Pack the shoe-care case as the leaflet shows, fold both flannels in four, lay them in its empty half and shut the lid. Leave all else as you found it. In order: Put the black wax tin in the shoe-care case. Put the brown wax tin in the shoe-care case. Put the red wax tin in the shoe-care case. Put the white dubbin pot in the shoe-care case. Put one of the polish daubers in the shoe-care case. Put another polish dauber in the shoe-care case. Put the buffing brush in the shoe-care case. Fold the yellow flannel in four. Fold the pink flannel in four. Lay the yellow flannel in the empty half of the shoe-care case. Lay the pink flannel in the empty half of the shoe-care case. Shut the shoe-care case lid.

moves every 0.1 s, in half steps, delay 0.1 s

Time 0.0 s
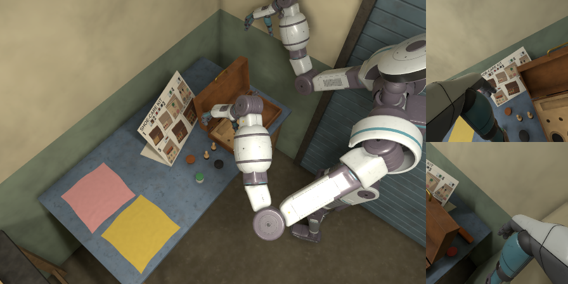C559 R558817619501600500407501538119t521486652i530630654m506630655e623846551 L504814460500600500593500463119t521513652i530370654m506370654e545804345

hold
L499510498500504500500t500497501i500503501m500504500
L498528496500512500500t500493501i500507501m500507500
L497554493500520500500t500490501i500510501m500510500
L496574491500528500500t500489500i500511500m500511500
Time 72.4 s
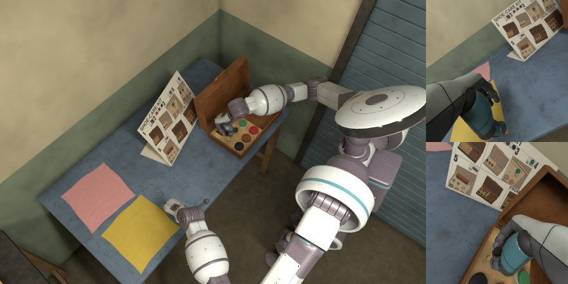C559 R513878490526596486427529562019t522538653i530578654m506577654e625830527 L453877378500600500580500440050t521477653i530407655m505407655e520805258

R495508504
R495506504
R500504500504500505500
R506502495509500509500
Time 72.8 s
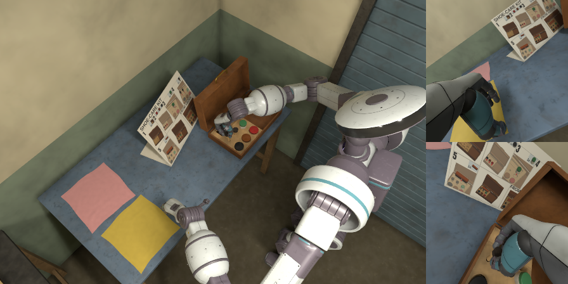C559 R513880491526596486427529562018t522539653i530578654m506577654e625831527 L453877378500600500580500440050t521477653i530407655m505407655e520805258

R513502490515500518500t501511497i499491497
R517502488519500522500
R517504488518500520500t501512497
R513502490512500517500t502514496i500490497
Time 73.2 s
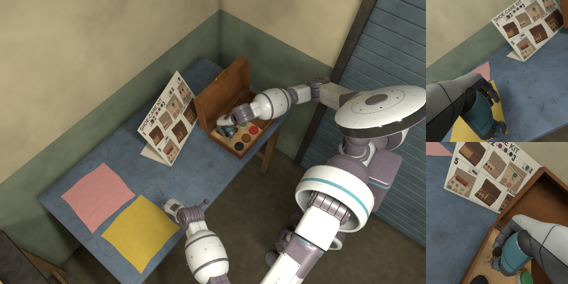C559 R514881490515599495424515564018t522538653i529578654m506577654e630832527 L453877378500600500580500440050t521477653i530407655m505407655e520805258

R506502493507500510500e515500504
hold
hold
hold
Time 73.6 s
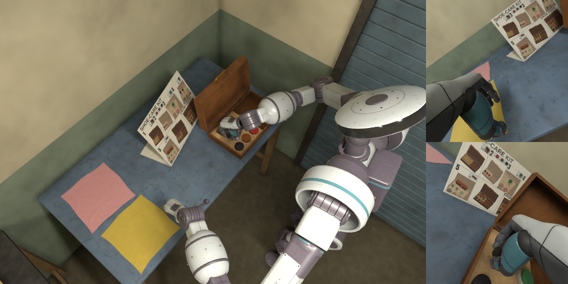C559 R516881489507600501424504564018t522538653i530578654m506576654e634833527 L453877378500600500580500440050t521477653i530407655m505407655e520805257

R500506500
R500510500
hold
R500502500t501512497i499492498
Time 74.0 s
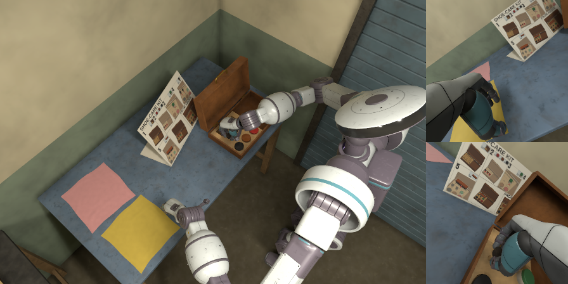C559 R516882489507600501424505564018t522538653i530578654m506576654e634833527 L453877378500600500580500440050t521477653i530407655m505407655e520805257

Rt500509498i499493498m500497499
hold
Rt500507499i500495499
Rt500503500i500498500m500499500
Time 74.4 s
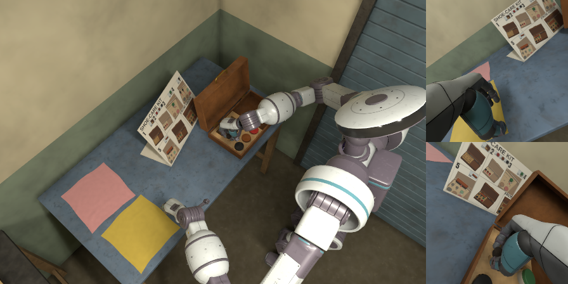C559 R516882489507600501424505564019t522538653i529578654m506576654e634833527 L453877378500600500580500440050t521477653i530407655m505407655e520805257

Rt501500500i500501500m500501500
hold
Rt500500499i500501500m500501500
Rt500499500i500501500m500501500
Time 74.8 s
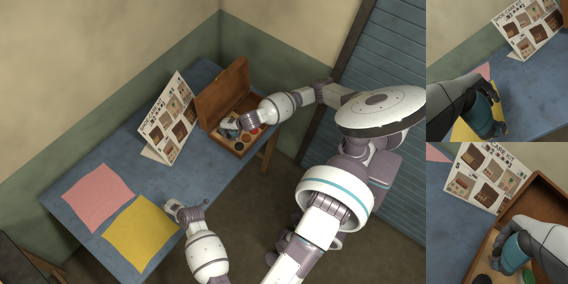C559 R516882489507600501424505564022t522537653i529580655m505578654e634833527 L453877378500600500580500440050t521477653i530407655m505407655e520805258

Rt500497500i500503500m500503500
Rt499493500i500507500m501509500
Rt499490500i500510500m501512500
Rt499488500i500511500m500513500
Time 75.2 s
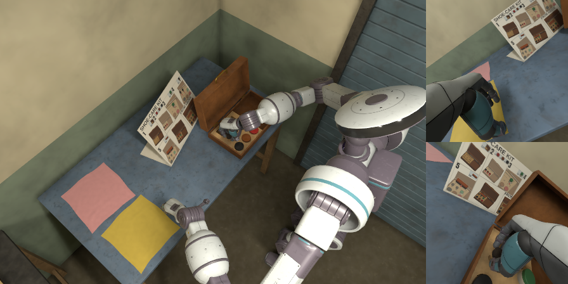C559 R516882489507600501424505564028t522534653i530583655m506581654e634833527 L453877378500600500580500440050t521477653i530407655m505407655e520805258

Rt500488500i500511500m500511500
Rt500492500
Rm500504500
hold
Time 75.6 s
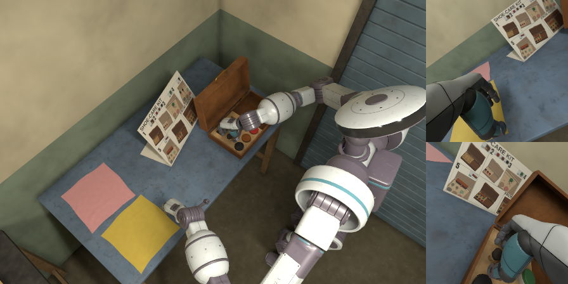C559 R516882489507600501424505564053t521521653i530595655m506595654e634833527 L453877378500600500580500440050t521477653i530407655m505407655e520805258

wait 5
R500498500
R500494500
R500468500
R501438502
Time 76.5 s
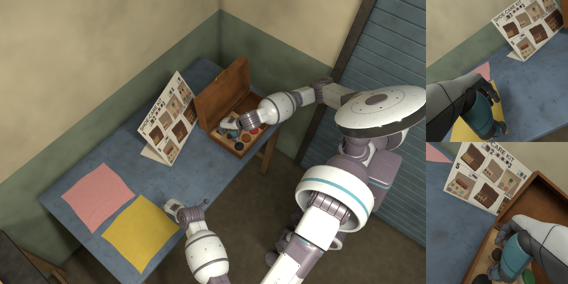C559 R516882489507600501424505564058t521519653i530597655m506597654e634833527 L453877378500600500580500440050t521477653i530407655m505407655e520805258

R499410507501502502500
R499398513504502505500e481464522
R498392521505504506500e480458524
R498392525505506506500e481460522
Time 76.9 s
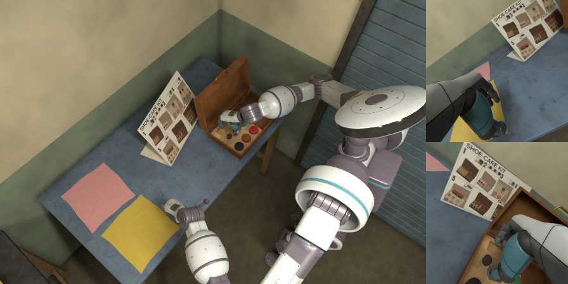C559 R516865490505600502424502565058t521519653i530597655m506597654e632829530 L453877378500600500580500440050t521477653i530407655m505407655e520805257

R495392527505508506500e478462519
R490394531508508507500e475460518
R479402540508508507500e474460516
R468412552506506508500e476462515
